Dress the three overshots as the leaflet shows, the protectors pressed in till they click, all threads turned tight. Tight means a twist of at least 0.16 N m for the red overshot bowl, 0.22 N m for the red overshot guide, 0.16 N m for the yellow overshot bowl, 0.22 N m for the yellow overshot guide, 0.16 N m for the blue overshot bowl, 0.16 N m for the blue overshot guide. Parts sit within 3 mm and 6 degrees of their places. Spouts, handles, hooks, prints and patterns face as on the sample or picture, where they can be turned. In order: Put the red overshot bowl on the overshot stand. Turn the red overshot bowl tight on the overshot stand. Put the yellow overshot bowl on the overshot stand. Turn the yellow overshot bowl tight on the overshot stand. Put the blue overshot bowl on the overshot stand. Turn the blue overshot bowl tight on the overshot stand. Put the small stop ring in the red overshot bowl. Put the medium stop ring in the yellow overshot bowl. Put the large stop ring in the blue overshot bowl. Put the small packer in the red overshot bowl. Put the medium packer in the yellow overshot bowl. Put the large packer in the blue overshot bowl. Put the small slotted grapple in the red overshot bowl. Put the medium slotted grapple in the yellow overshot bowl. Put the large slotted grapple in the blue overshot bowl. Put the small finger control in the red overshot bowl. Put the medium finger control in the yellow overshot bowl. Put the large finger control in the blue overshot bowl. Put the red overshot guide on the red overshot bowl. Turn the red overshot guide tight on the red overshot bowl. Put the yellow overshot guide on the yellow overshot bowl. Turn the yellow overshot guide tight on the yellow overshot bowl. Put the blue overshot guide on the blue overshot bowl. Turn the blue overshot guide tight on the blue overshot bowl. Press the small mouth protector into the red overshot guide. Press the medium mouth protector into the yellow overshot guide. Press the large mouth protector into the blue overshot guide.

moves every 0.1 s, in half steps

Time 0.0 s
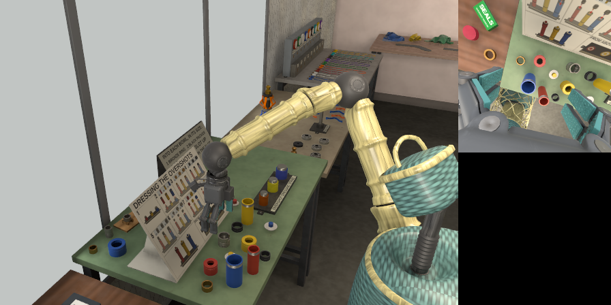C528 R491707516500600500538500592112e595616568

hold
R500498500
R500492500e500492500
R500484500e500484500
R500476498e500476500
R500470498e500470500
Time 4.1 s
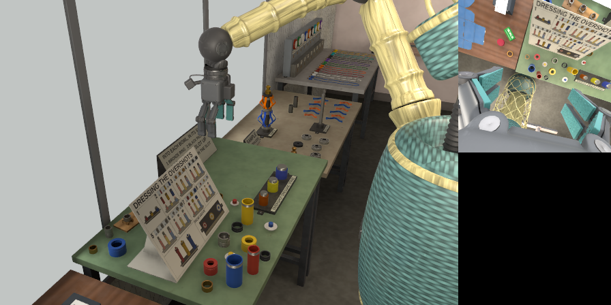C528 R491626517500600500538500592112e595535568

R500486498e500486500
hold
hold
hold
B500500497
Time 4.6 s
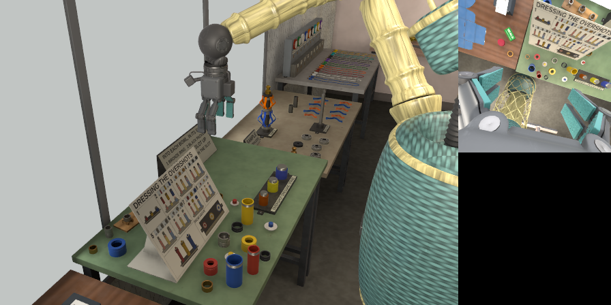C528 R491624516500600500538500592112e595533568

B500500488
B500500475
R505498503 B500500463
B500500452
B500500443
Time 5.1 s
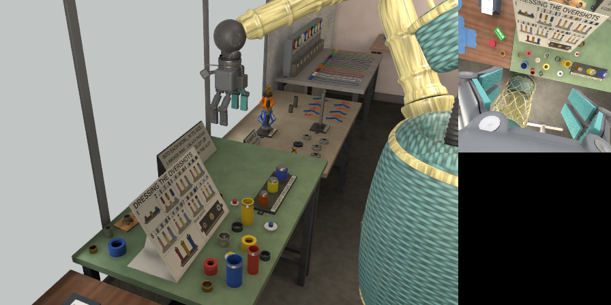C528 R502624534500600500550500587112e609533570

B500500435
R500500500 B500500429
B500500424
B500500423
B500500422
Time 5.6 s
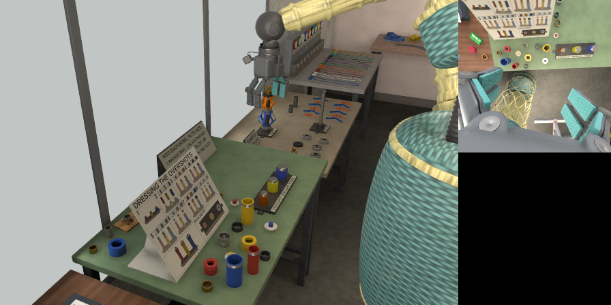C528 R532624565500600500571500570112e645533571

B500500424
R499498496 B500500428
B500500434
B500500442
B500500451
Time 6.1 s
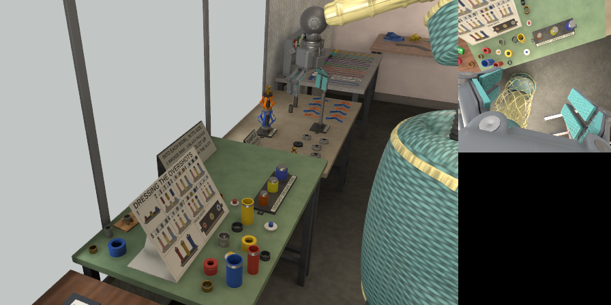C528 R566624584500600500586500550112e678533562

R496500499 B500500461
B500500473
R496500499 B500500486
R494500499 B503500496
B511500500
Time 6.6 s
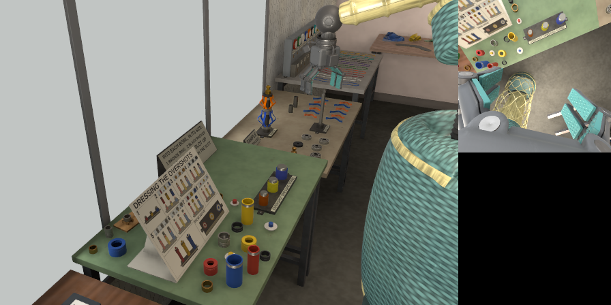C528 R576624588500600500590500544112e688533558

B524500500
B536500500
B545500500
R497502505 B553500500
B557500499
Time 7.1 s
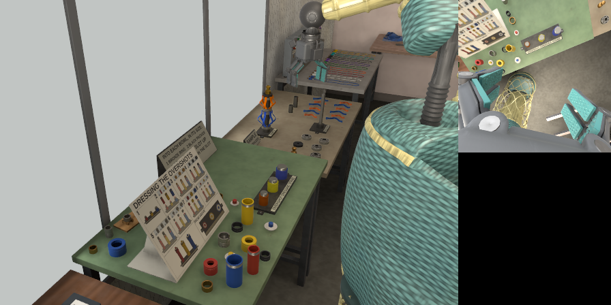C528 R565624609500600500590500544112e679533576

B558500499
B557500500
B553500500
B546500499
R501498496 B535500499
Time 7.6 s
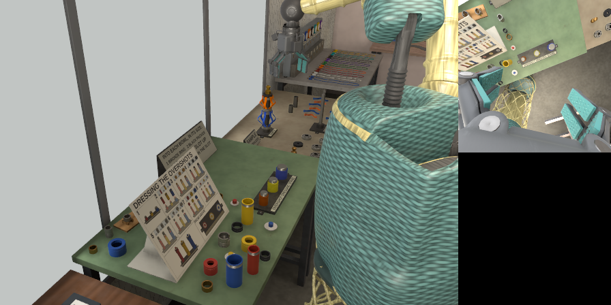C528 R553624635500600500590500544112e667533601

B523500500
B511500501
B503500507
B499500520
B499500535
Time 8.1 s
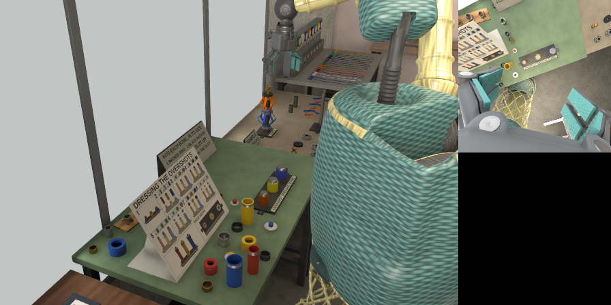C528 R547624635500600500588500547112e661533608

R492502501 B500500549
B500500560
R493500497 B499500567
B499500571
B500500572
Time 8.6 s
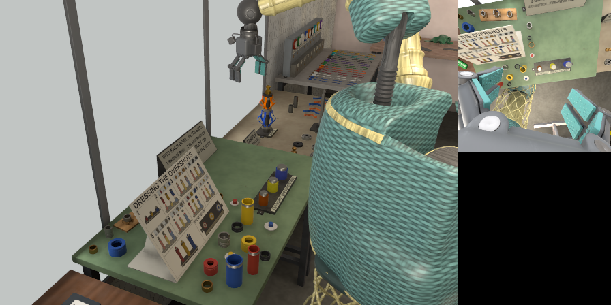C528 R513624617500600500574500567112e632533618

B500500569
B500500562
B500500552
R504498499 B500500540
B500500524
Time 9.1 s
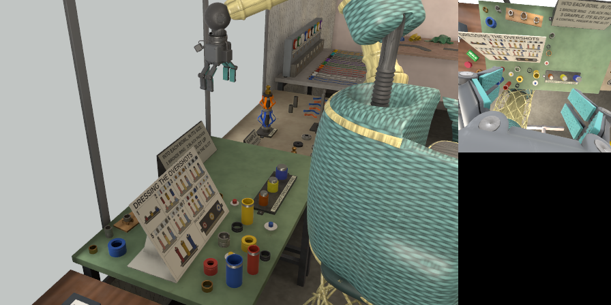C528 R489624597500600500560500580112e604533621

R504500501 B500500510
R505500503
hold
hold
hold
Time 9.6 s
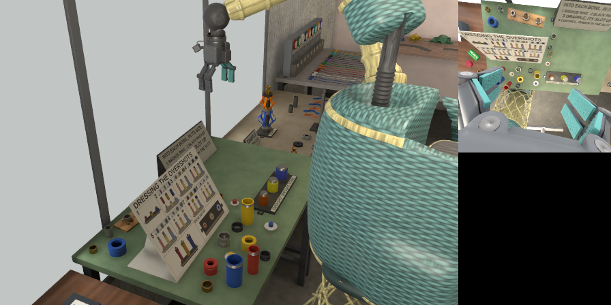C528 R489624597500600500559500581112e602533621

hold
hold
hold
Re501512514
Re499530537
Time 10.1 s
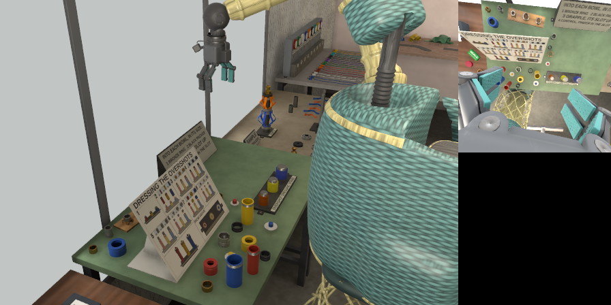C528 R489624596500600500559500581112e602534622

Re498544553
Re496548556
R500502502e496550552
Re493552550
R500500498e493552548
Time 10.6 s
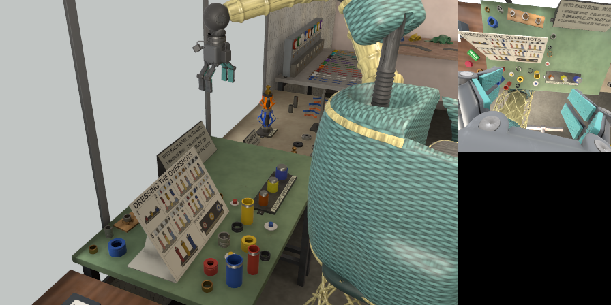C528 R489624597500600500559500581112e601546636

Re492552546
Re494538532
hold
hold
hold
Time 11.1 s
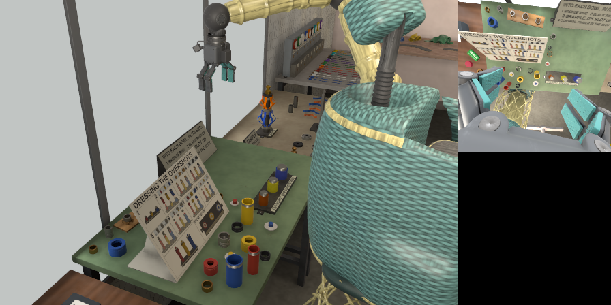C528 R489624597500600500559500581112e600554643

R501484494500496500460
R504476489500490500460
R512506469500482500460e499506504
R521550449500472500461e490518512
R523578441500462500500e483524516
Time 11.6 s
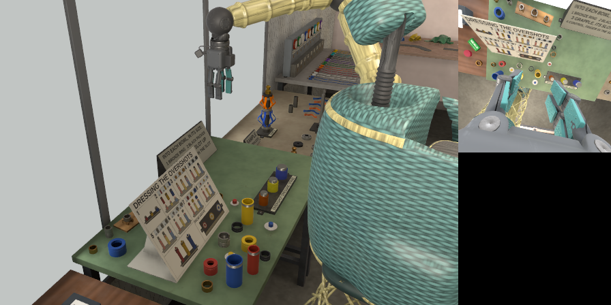C528 R492628589500600500545500590058e600555643

R521584441500456500500e476526515
R522586443500454500500e470530514
R524586445500454500500e468530514
R524584443500454500500e464530513
R522584443500454500500e457532510
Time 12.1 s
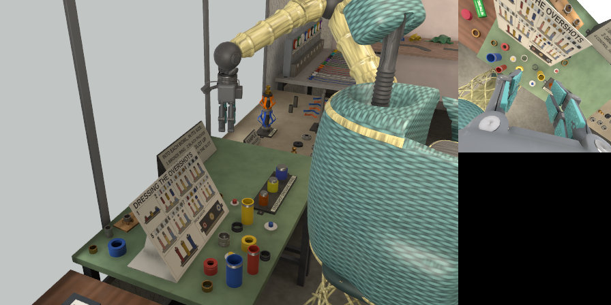C528 R499652574500600501503499600058e591562646

R522584443498454500500e452534507
R524584443498452500500e450534503
R524584443500452500500e443534501
R524584443500454500500e440536497
R522584443500454500500e435536492
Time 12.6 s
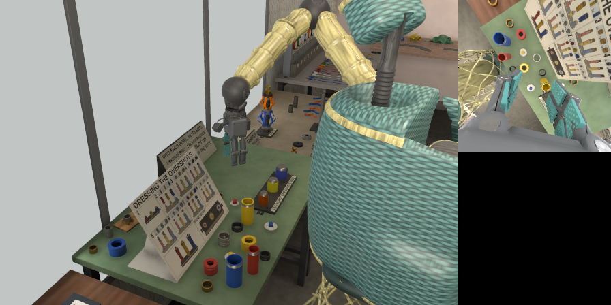C528 R505675558500600500460500592058e576571647

R522586443500454500500e433536490
R522586443500454500500e428540485
R522584443500454500500e425544482
R524584443500454500500e423546478
R524584443498454500500e424548476
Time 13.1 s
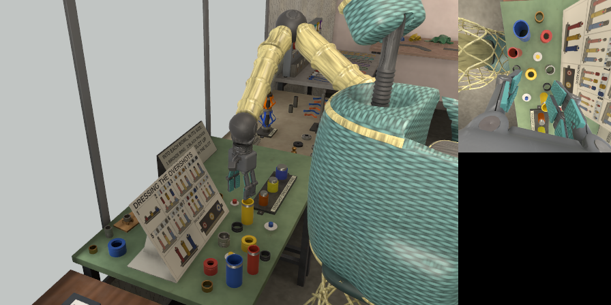C528 R511698543500600501425500566058e556582642

R524584445498454500500e423550468
R522584445500454500500e420554462
R522584443500456500500e418558456
R522582443500460500500e422560454
R522578447500468500500e428558451
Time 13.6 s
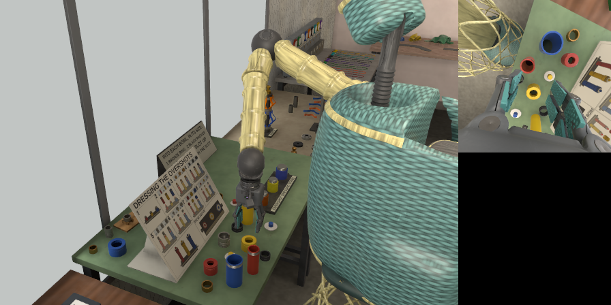C528 R518721528500600500405500531058e534597631

R520568454500478500500e438556455
R514550467498488500500
R508530480
R504512491
hold
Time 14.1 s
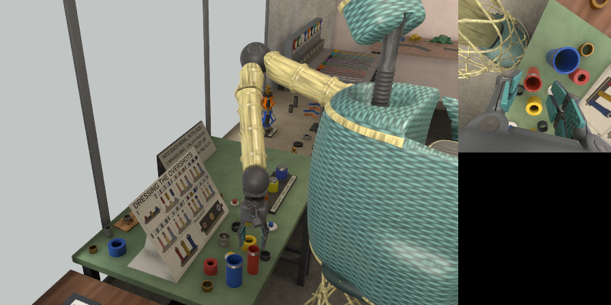C528 R520730522500600500403500523058e524607623

R500500500
hold
R500502500
R503514504
R505528507502500502500
R505542505e489534498
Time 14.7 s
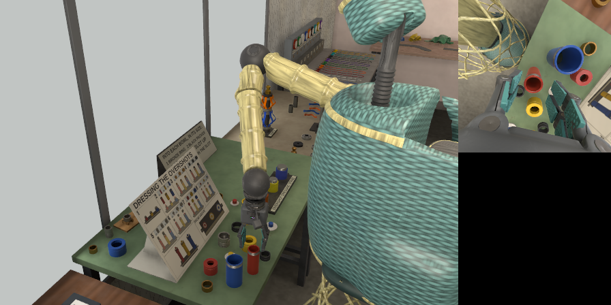C528 R521734523500600500403500523058e523609623

R502548502e487540498
R502542500e489538498
R500530500
R500516500
hold
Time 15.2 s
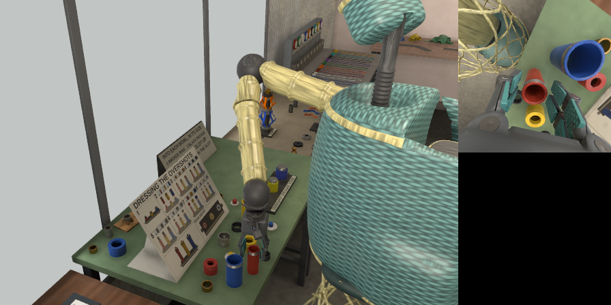C528 R521743523500600500403500523058e521617623

hold
R500498500500500500471
hold
hold
hold
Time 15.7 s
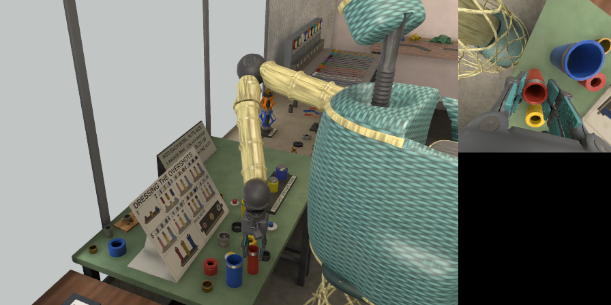C528 R521743523500600500403500523039e521617623

hold
hold
R500482500
R499460504500496500500
R497438525500486500500e535436526
R496426554500474500500e561418543
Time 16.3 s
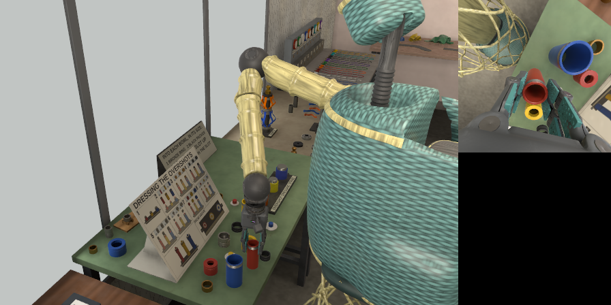C528 R521736525500600500402500519039e524609625

R495434580500460500500e580412554
R494450597500446500500e590418558
R497458602502438498500e596428557
R499458602502434500500e601434552
R503458603502434500500e605440549
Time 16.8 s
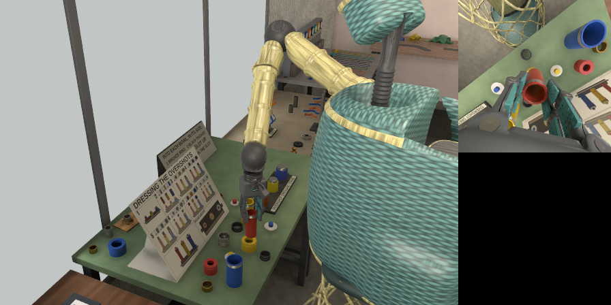C528 R520722550500600500405500470039e549589640

R508460604502434500500e611448548
R512462604502434500500e613460546
R515468603502434500500e614472543
R518476605502434500500e614482541
R522486606502436500500e613496540
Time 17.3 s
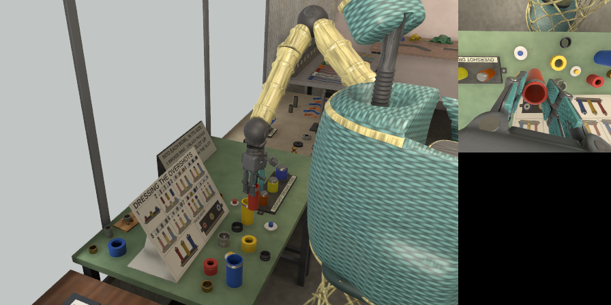C528 R523713578499600500439499420039e580580653

R526492607502436498500e613506538
R532498606502434498500
R536508603502434500500
R537516601502436500500e601524526
R538524593502446498500e586532522
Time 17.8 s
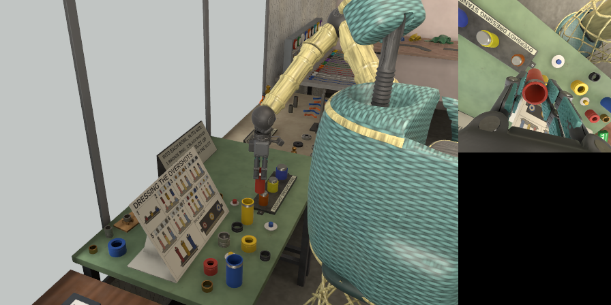C528 R531714606499600499495499400039e610583662

R534528581502458498500e570530517
R525524558502474500500
R517516533502488500500
R507504515
hold
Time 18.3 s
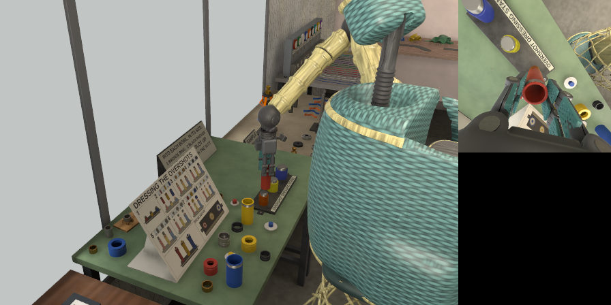C528 R537720620500600500516500401039e622589665

hold
R500498498
hold
hold
hold
R497496496
